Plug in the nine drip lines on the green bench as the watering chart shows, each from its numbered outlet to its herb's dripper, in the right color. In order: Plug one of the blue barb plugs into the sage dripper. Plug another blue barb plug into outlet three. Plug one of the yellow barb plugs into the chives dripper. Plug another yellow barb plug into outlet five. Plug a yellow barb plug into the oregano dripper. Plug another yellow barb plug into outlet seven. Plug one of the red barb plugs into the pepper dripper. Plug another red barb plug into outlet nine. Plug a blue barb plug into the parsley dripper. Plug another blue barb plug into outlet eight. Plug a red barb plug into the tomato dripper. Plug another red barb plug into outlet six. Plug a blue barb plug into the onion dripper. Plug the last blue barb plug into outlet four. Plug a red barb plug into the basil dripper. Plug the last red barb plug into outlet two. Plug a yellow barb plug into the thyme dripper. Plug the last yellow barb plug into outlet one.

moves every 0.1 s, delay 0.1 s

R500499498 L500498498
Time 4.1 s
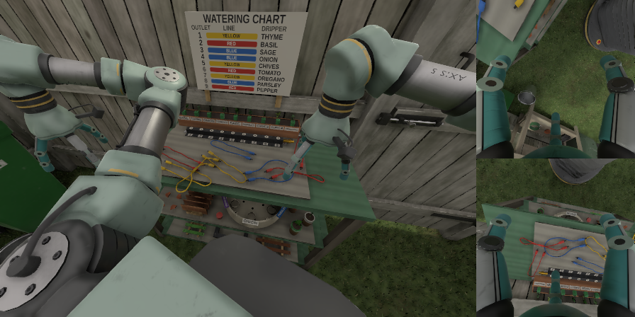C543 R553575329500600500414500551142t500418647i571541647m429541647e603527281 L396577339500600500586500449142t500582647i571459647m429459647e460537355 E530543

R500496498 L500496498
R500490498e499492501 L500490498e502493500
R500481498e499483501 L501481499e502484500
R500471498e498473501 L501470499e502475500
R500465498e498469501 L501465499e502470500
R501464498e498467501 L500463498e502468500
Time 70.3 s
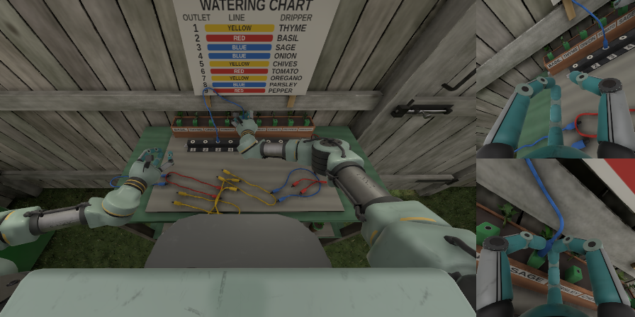C553 R516625415500513599600494501007t500475631i505499632m495499632e570589321 L431619351511522597599500489018t500534646i508495647m494497646e367579264 E500553

Rt500505504i490498500m510498500
R502496499t500503509i492499502m509499501
Ri493500502m508499501
Ri495500503m506500502
Rt500503502i496501503m505500502
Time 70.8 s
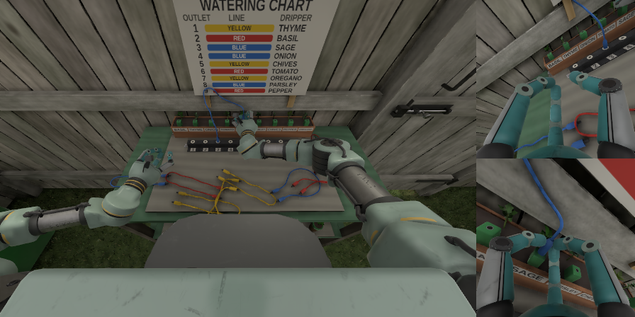C553 R515625414500512599600493501008t500475639i506500638m494500638e571589322 L431618351511522597599500489018t500534646i508495647m494497646e367579265 E500553

Ri497501503m504500503
Ri499502503m502501503
Ri501502503m501502503
hold
hold
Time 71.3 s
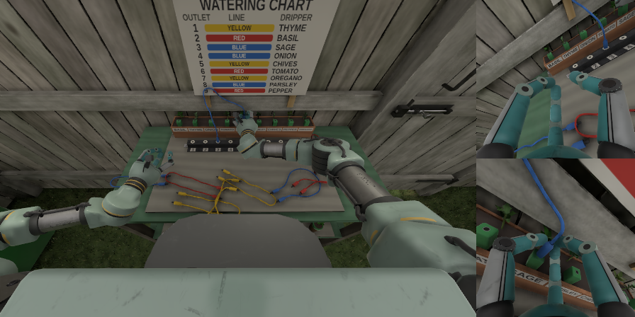C553 R516625415500512599600493501009t500477642i507503645m494502645e570589321 L431619351511522597599500489018t500534646i508495647m494497646e367579264 E500553

hold
hold
Rt500490506
Rt500484507
Rt500482507
Rt500494502
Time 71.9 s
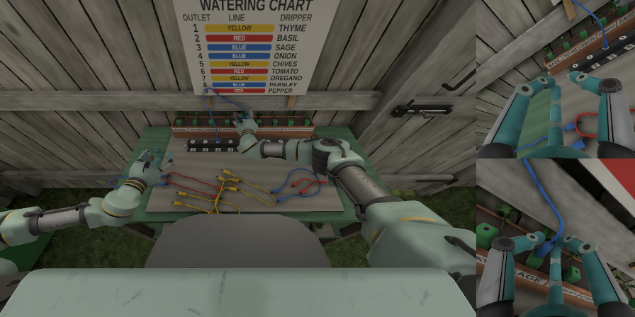C553 R516625415500512599600493501016t500468646i508504646m494503646e571589322 L431619351511522597599500489018t500534646i508495647m494497646e367579264 E500553

Rt500502499
Rt500506498
hold
hold
hold
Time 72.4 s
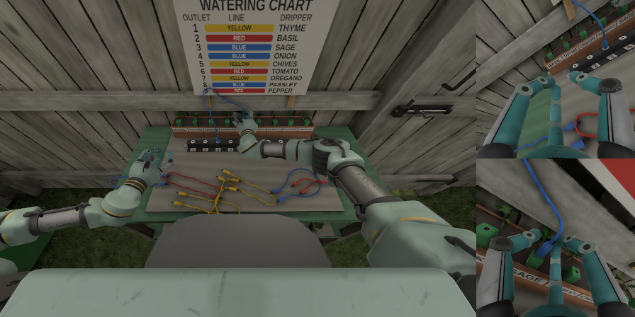C553 R516625415500512599600493501018t500465647i508504646m494503646e570589322 L431619351511522597599500489018t500534646i508495647m494497646e367579264 E500553

R502497488
R503496477
R503492463
R502488453
R502484444500500500500e525509490
R502483439
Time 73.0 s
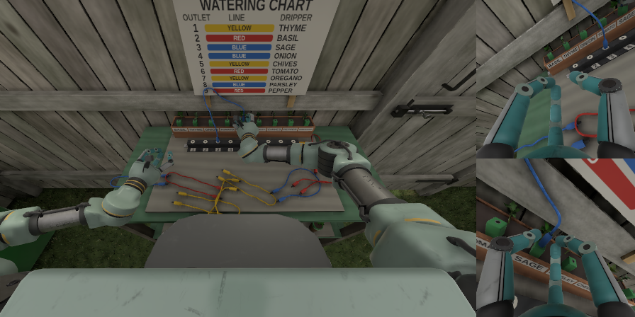C553 R516623406500513599600493501018t500466647i508504646m494503646e576591320 L431619351511522597599500489018t500534646i508495647m494497646e367579264 E500553

R502482435
R502483434
R502482433
R501481433
R502482433
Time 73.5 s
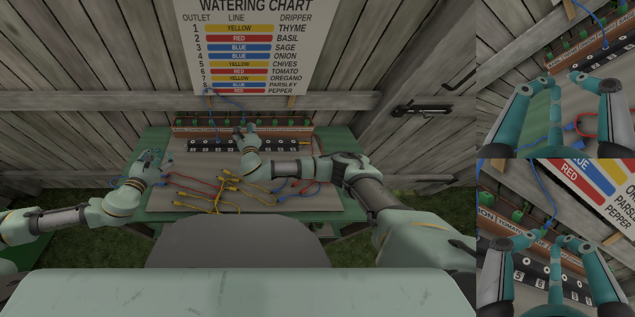C553 R516617383499513599600493502018t500466647i508504646m494503646e585597314 L431619351511522597599500489018t500534646i508495647m494497646e367579264 E500553

R502482434
R502484442
R502487454
R501491470
R501495484
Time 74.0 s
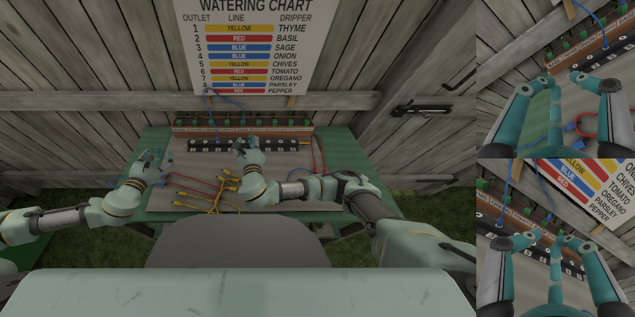C553 R516611360499513599600493501018t500466647i508504646m494503646e586608306 L431619351511522597599500489018t500534646i508495647m494497646e367579265 E500553

hold
hold
hold
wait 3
R500500498
hold
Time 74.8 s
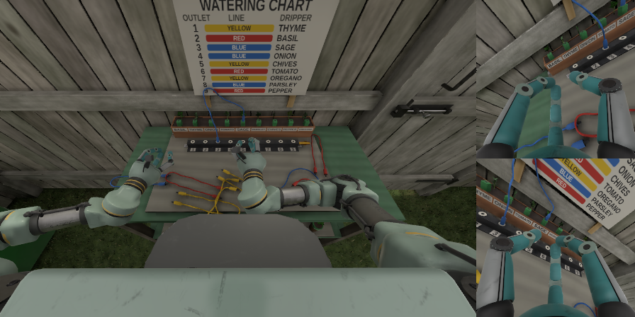C553 R516610356500513599600493501018t500466647i508504646m494503646e586610304 L431619351511522597599500489018t500534646i508495647m494497646e367579265 E500553

hold
hold
R495498503496505498500 L492495498
R488497507492509497500 L482492497
R477499510484510500500 L475495497
